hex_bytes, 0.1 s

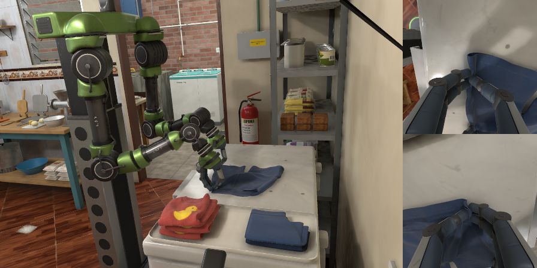R -4 580 1123, 2 100 8, -89 -2 46, 0, tips 0 -11 145, 12 6 147, -12 6 147. L 18 579 1311, -6 100 -7, 97 5 -23, 0, tips 0 7 145, 12 -6 147, -12 -5 147. Base. Camera 598, -3 30 95, 100 9 0

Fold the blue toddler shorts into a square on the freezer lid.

8028187EE7DD7FA802FFF8008008008008008008008008008037E07EF8108057FFFFF800800800800800800800800800800800800
